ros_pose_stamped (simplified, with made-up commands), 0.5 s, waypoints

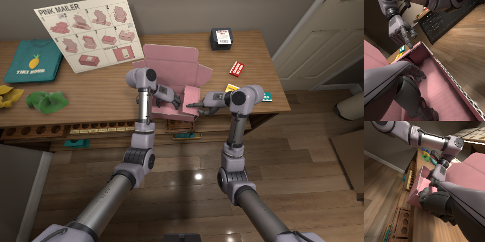R 503 -115 925, 4 12 -99, 29 95 12, 0, tips 41 83 84, 30 140 100, 5 40 64, -11 38 59, -27 36 55. L 554 75 877, -2 -1 -100, 6 100 -1, 80, tips 15 1 125, 25 -94 126, 5 -95 126, -15 -94 122, -38 -93 108. Base. Head 0 69. Camera 217 1 1526, 36 0 -93, 0 -100 0
right_pose: {position: {x: 0.5031, y: -0.1152, z: 0.9251}, orientation: {x: 0.148, y: 0.987, z: 0.060, w: 0.013}}
right_gripper: {position: 0.0000}
right_thumb: {thumb_x: 0.0414, thumb_y: 0.0832, thumb_z: 0.0843}
right_index: {index_x: 0.0299, index_y: 0.1404, index_z: 0.1003}
right_middle: {middle_x: 0.0050, middle_y: 0.0403, middle_z: 0.0640}
right_ring: {ring_x: -0.0112, ring_y: 0.0376, ring_z: 0.0586}
right_little: {little_x: -0.0268, little_y: 0.0360, little_z: 0.0546}
left_pose: {position: {x: 0.5543, y: 0.0755, z: 0.8771}, orientation: {x: -0.032, y: -0.999, z: 0.006, w: 0.008}}
left_gripper: {position: 0.0802}
left_thumb: {thumb_x: 0.0155, thumb_y: 0.0007, thumb_z: 0.1247}
left_index: {index_x: 0.0248, index_y: -0.0939, index_z: 0.1257}
left_middle: {middle_x: 0.0050, middle_y: -0.0951, middle_z: 0.1255}
left_ring: {ring_x: -0.0150, ring_y: -0.0944, ring_z: 0.1215}
left_little: {little_x: -0.0378, little_y: -0.0931, little_z: 0.1076}
base: {forward: 0.0000, left: 0.0000, turn_left: 0.000}
head: {pan: 0.001, tilt: 1.199}

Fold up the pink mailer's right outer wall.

right_pose: {position: {x: 0.4932, y: -0.1699, z: 0.9239}, orientation: {x: 0.173, y: 0.968, z: 0.178, w: 0.033}}
right_index: {index_x: 0.0307, index_y: 0.1437, index_z: 0.0959}
right_middle: {middle_x: 0.0050, middle_y: 0.0399, middle_z: 0.0636}
right_ring: {ring_x: -0.0113, ring_y: 0.0371, ring_z: 0.0586}
right_little: {little_x: -0.0270, little_y: 0.0362, little_z: 0.0549}
left_pose: {position: {x: 0.5509, y: 0.0751, z: 0.8651}, orientation: {x: -0.027, y: -0.999, z: -0.009, w: 0.017}}
left_gripper: {position: 0.0839}
left_thumb: {thumb_x: 0.0154, thumb_y: 0.0012, thumb_z: 0.1249}
left_index: {index_x: 0.0247, index_y: -0.0935, index_z: 0.1250}
left_middle: {middle_x: 0.0050, middle_y: -0.1001, middle_z: 0.1275}
left_ring: {ring_x: -0.0152, ring_y: -0.0945, ring_z: 0.1215}
left_little: {little_x: -0.0373, little_y: -0.0932, little_z: 0.1080}
base: {forward: 0.0000, left: 0.0001, turn_left: 0.000}
